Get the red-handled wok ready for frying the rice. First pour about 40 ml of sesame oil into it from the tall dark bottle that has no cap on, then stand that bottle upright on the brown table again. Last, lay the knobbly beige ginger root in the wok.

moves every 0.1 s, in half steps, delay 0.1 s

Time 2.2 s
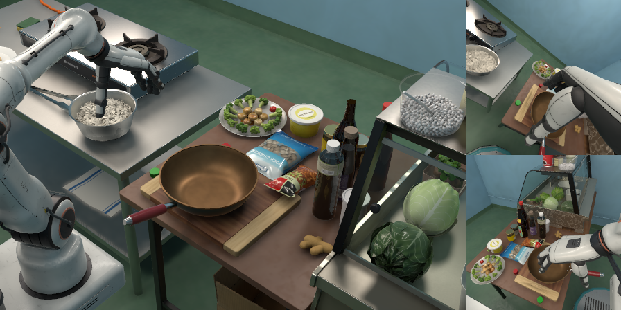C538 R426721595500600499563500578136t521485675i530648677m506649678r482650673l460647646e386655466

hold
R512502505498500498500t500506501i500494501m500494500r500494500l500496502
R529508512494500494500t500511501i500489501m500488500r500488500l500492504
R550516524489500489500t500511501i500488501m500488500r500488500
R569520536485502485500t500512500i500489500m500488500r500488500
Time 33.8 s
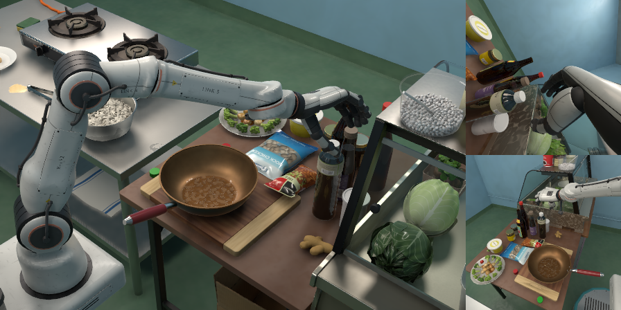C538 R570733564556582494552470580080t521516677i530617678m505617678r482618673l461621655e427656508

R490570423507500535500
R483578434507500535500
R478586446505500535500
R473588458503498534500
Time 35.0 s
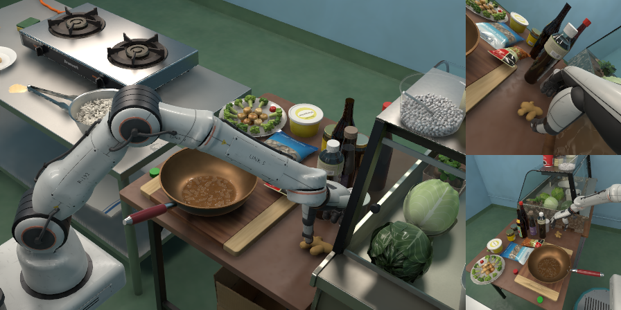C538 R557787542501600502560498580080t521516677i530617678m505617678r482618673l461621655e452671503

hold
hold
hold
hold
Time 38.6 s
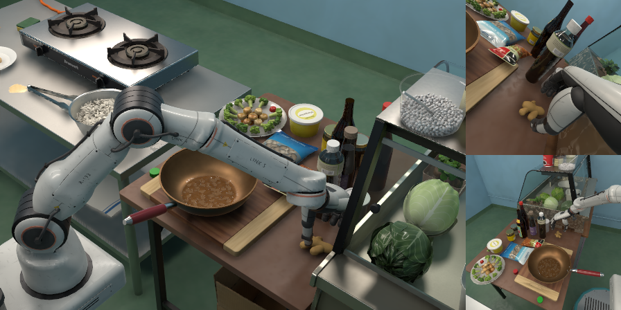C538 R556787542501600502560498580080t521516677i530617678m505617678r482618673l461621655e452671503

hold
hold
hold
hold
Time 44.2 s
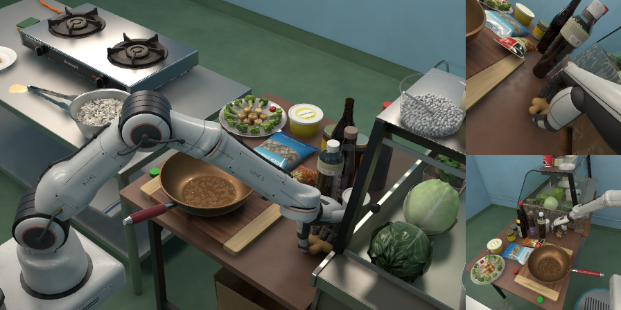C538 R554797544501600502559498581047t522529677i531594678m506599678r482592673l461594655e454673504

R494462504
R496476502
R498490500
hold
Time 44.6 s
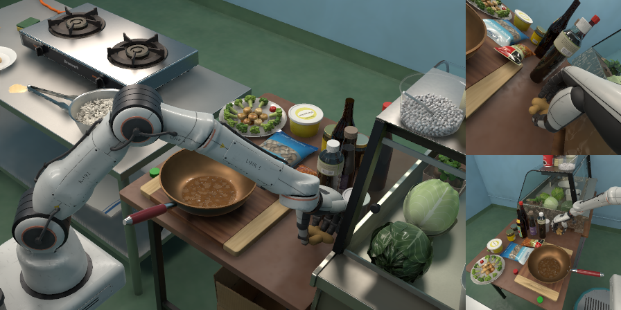C538 R553791544501600502559498581047t522529677i531594678m506599678r482592673l461594655e451671504

hold
hold
hold
Rt499511498r500498499
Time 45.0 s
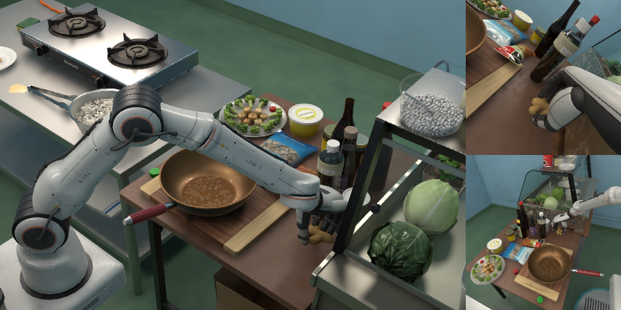C538 R553791544501600502559498581047t522529677i531594678m506599678r482592673l461594655e451671504

hold
hold
hold
hold
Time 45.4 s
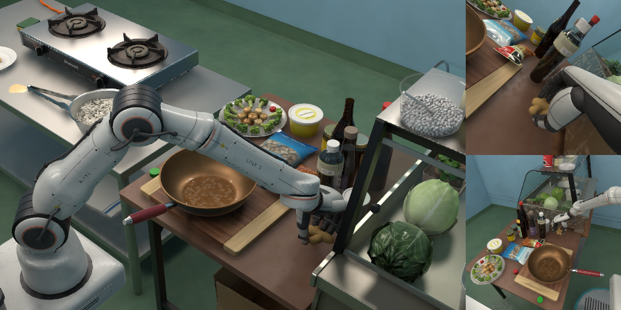C538 R553791544501600502559498581046t522529676i531594678m506599678r482591672l461594655e451671504

hold
hold
hold
hold
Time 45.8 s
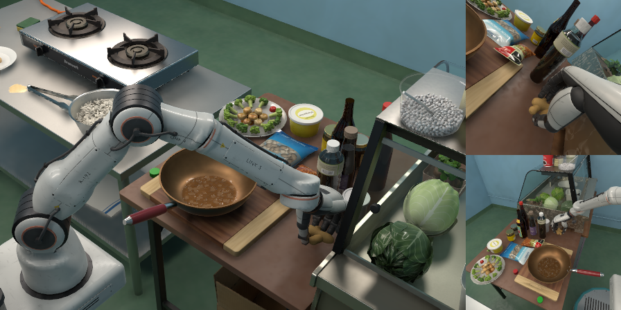C538 R553791544501600502559498581046t522529676i531594678m506599678r482591672l461594655e451671504

hold
hold
hold
hold
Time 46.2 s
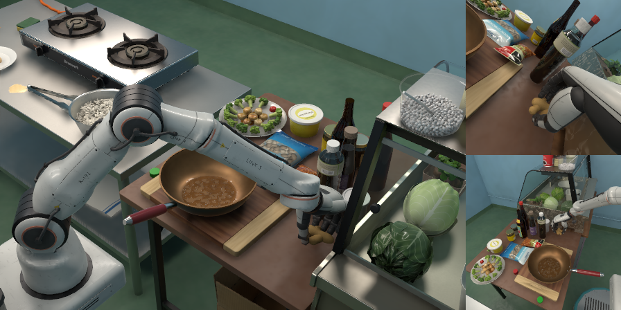C538 R553791544501600502559498581046t522529676i531594678m506599678r482591672l461594655e451671504

hold
hold
hold
Rt499510499i499495499m500494498
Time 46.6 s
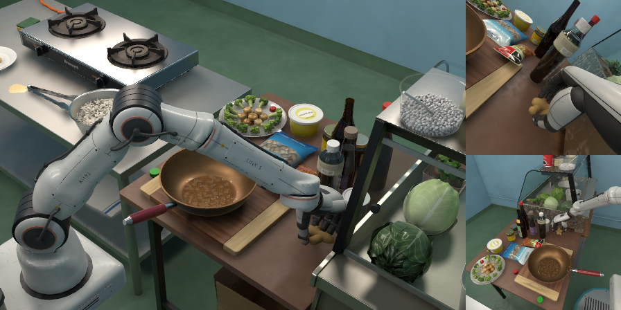C538 R553791544501600502559498581046t522529676i531594678m506599678r482591672l461594655e451671504

hold
hold
hold
hold
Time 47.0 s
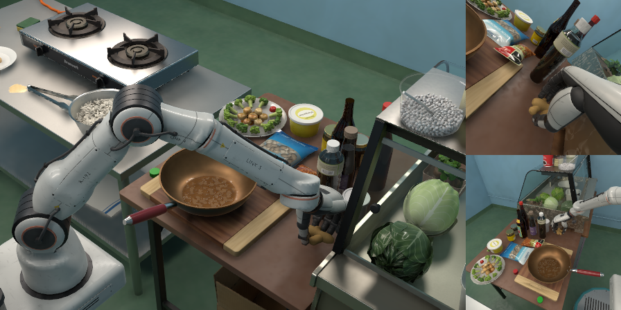C538 R553791544501600502559498581047t521528677i530594678m505599678r482591672l461594655e451671504

hold
hold
hold
hold
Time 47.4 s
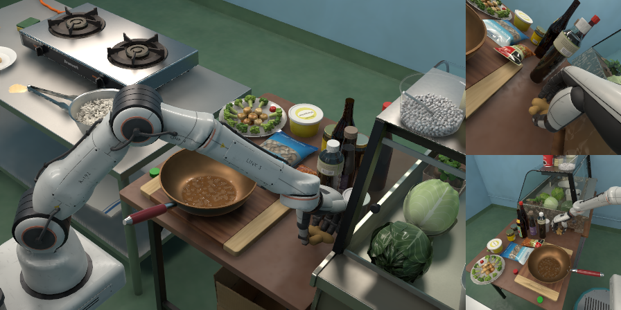C538 R553791544501600502559498581047t521528677i530594678m505599678r482591672l461594655e451671504

hold
hold
hold
hold
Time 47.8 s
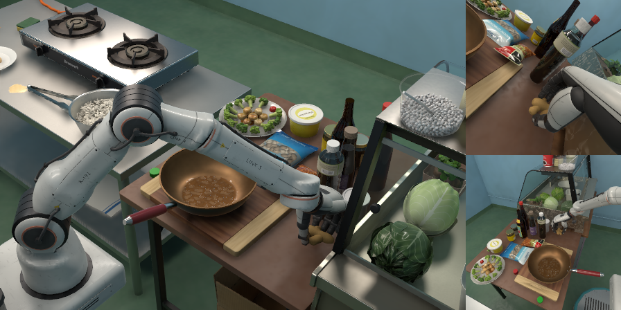C538 R553791544501600502559498581047t521528677i530594678m505599678r482591672l461594655e451671504

hold
R496494500
R488478505
R473462510
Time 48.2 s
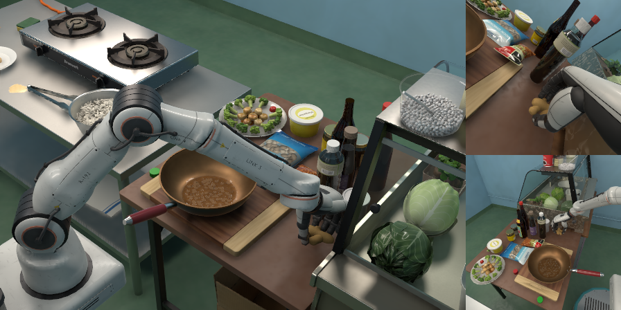C538 R553790544501600502559498581047t521528677i530594678m505599678r482591672l461594655e450670504

R445450508500496500500
R420450502500492502500
R411448513500490502500
R409450531500490500500
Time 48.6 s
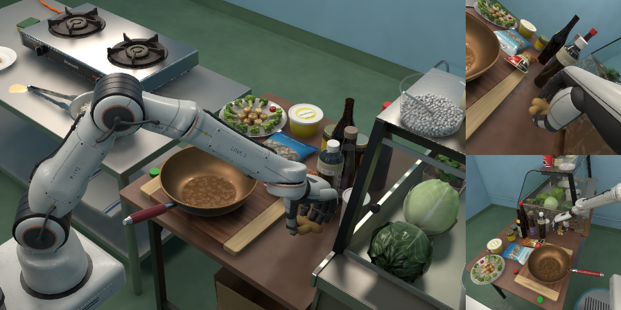C538 R540780546501600502556498583047t521528677i530593678m505599678r482591672l461594655e437660503

R408452547500488500500
R411458555502488500500
R415464561502486502500
R415472565502486502500
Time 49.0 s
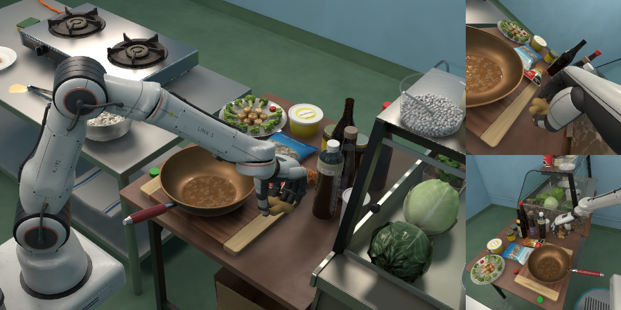C538 R521771556503600503549496587047t521528677i530593678m505599678r482591672l461594655e420653504

R414480569502486500500
R414490569500486500500
R414500569500488502500
R416510568502488502500
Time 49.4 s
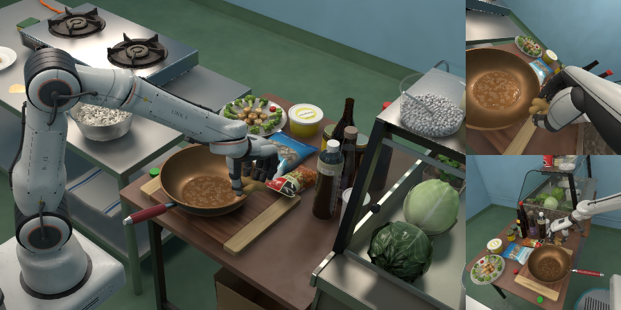C538 R503768571503600502540497591047t521528677i530593678m505599678r482591672l461594655e409651505

R416520568502486502500
R419530564500488502500
R423542560500488502500
R432552553500490504500
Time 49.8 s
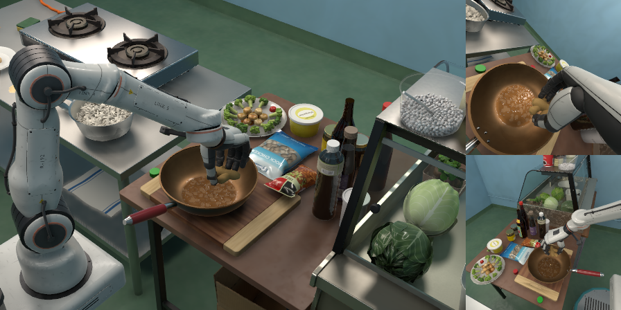C538 R485773585502600502532498595047t521528677i530593678m505599678r482591672l461594655e407650507

R459562531500494502500
R483568511
R498556500m501494498r501500500
R500540498
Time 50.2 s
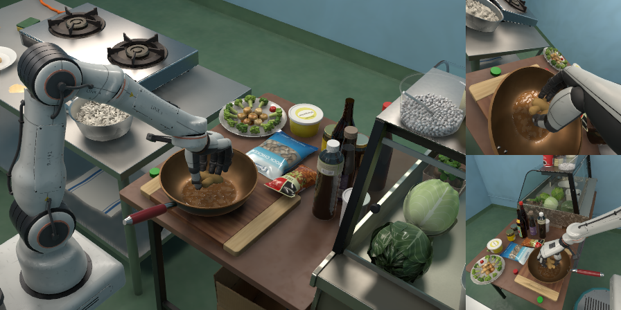C538 R477787591501600501528499596047t521528677i530593678m505599678r482591672l461594655e413652512

R500528498
R500522498
R500520498
R500520498
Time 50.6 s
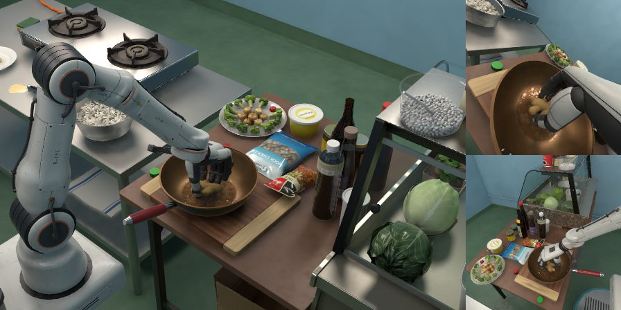C538 R477793591501600501528499596047t521528677i530593678m505599678r483591672l461594655e417654515

R500510498
hold
Rt501513498i499494498m500494499r499500500l500498500
hold
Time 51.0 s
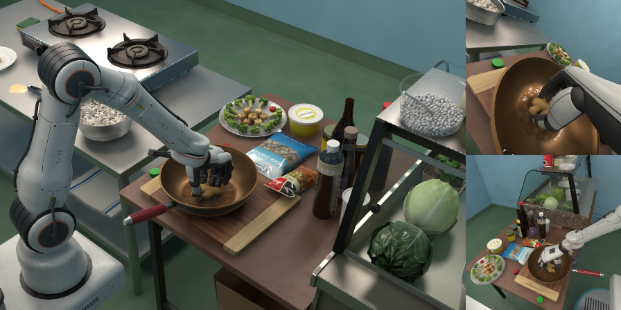C538 R477795590501600501528498596047t521528677i530593678m505599678r483591672l461594655e418654516

hold
hold
hold
hold
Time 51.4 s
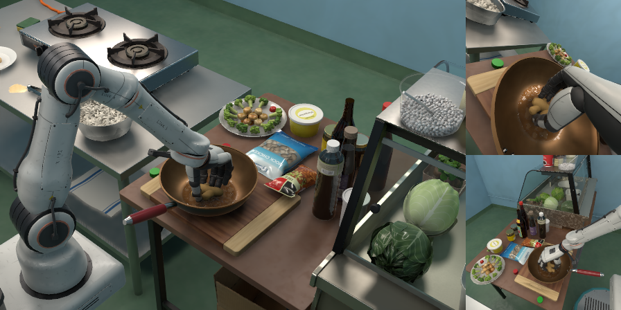C538 R477795590501600501528498596046t521529677i530593678m505599678r482591672l461592655e418654516

hold
hold
Ri500495499
Rt500506499i500497499m501497499
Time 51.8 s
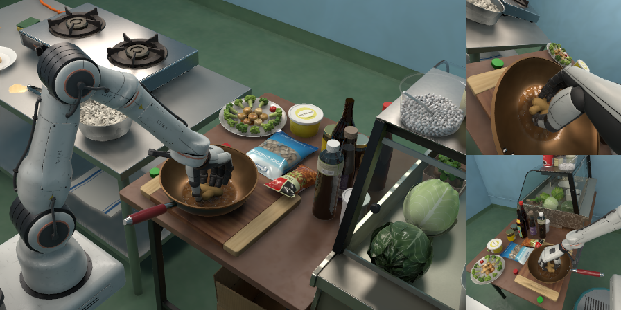C538 R477795590501600501528498596046t522529677i530593678m505599678r482591672l461592655e418654516

Rt500499500i500501500m500501500
Rr500501500l500501500
Rt500498500i500502500m500502500r500502500l500502500
Rt500498500i500503500m500502500r500503500l500503500
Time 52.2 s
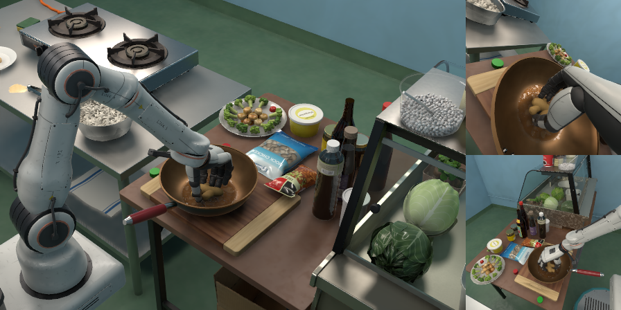C538 R477795590501600501528498596049t521527677i530594678m505600679r482592672l461592655e418654516

Rt500497500i500504500m500503500r500504500l500504500
Rt500492499i500513500m500509499r500514500l500513500
Rt500490499i500517500m501512499r500520500l501518500
Rt500494500r500515500l501517499
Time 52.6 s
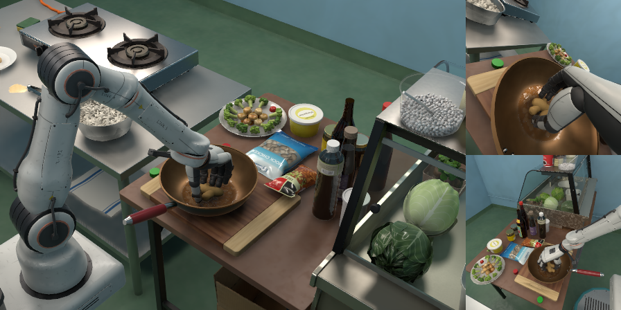C538 R477795590501600501528498596062t521521676i530603678m505607678r482602672l461602656e418654516

Rt500499500m501504500r500509500l500511499
hold
Rt500502500
R500488500
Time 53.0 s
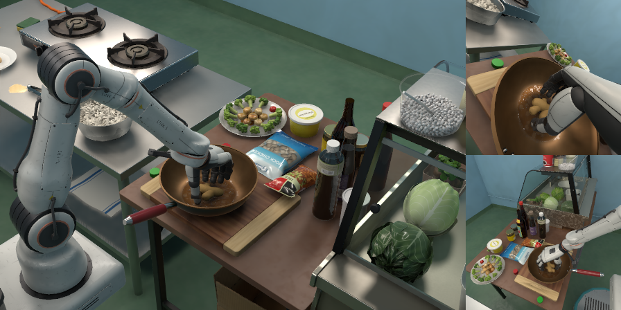C538 R477795590501600501528498596074t521518676i530613678m506614678r482614672l461616655e418654516

R500472500
R500454500
R498444498
R498426498
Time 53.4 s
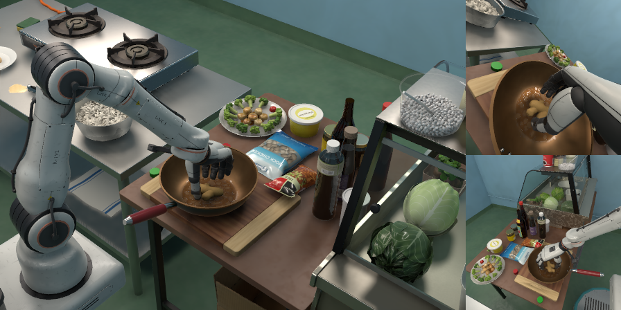C538 R477788591501600502528498596073t521519676i530613678m506614678r482615672l461617655e412652512

R498408498500500502500
R500398498
R500400498
R500418500
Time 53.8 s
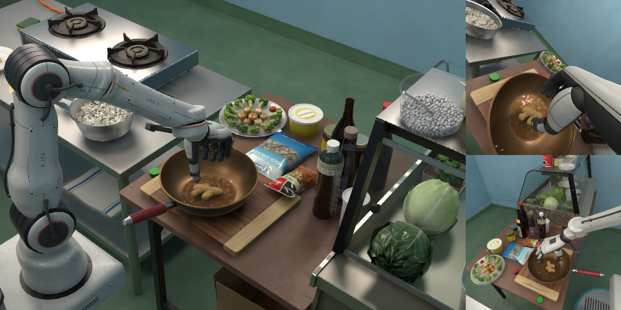C538 R477769591501600502528498596073t521519676i530613678m506613678r482615672l461617655e401649504

R500440500
R498468500
R500486500
hold
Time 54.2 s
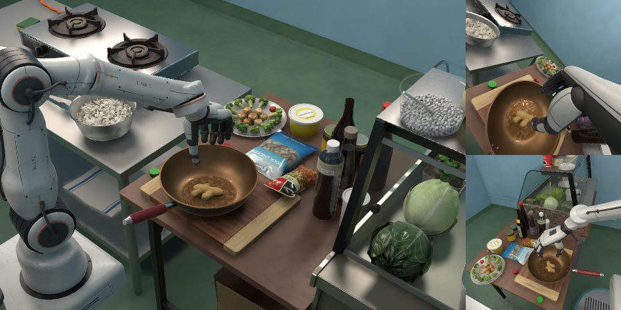C538 R477758591501600502528498596073t521519676i530613678m506613678r482615672l461617655e398649501

R500500498
hold
hold
hold
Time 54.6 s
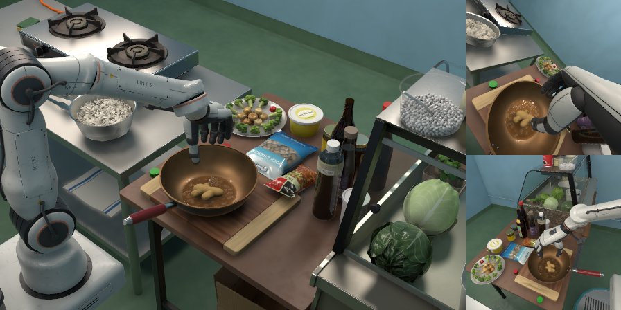C538 R477758590500600501528499596073t521519676i530613678m506613678r482615672l461617655e398649501

R500500500
hold
R500500498
R500500498
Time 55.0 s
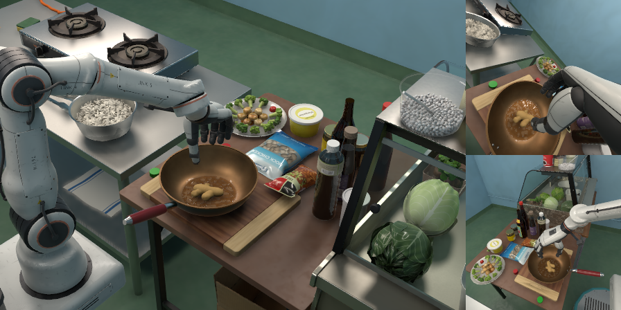C538 R477758591500600501528499596073t521519676i530613678m506613678r482615672l461617655e398649501

hold
hold
hold
hold
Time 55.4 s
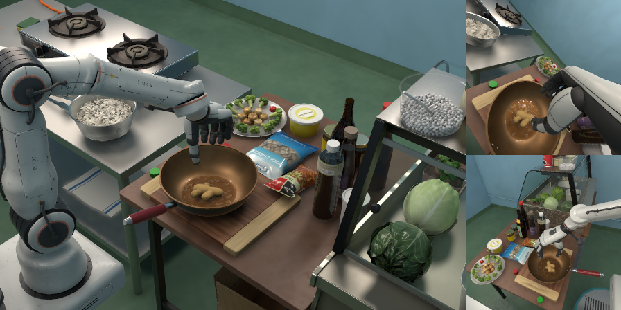C538 R477758591500600501528499596073t521519676i530613678m506613678r482615672l461617655e398649501

hold
hold
hold
hold
